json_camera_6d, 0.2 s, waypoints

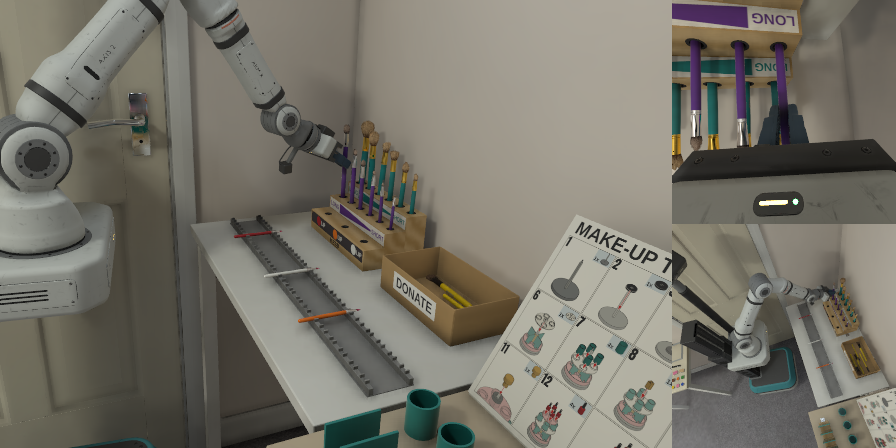R 18 -153 1423, 62 35 70, -63 -31 72, 10. Camera 522, 4 -94 -35
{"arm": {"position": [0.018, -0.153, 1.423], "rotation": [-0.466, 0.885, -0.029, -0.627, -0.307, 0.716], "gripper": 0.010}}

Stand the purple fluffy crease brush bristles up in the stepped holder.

{"arm": {"position": [0.017, -0.136, 1.430], "rotation": [-0.465, 0.885, -0.028, -0.626, -0.307, 0.717], "gripper": 0.000}}
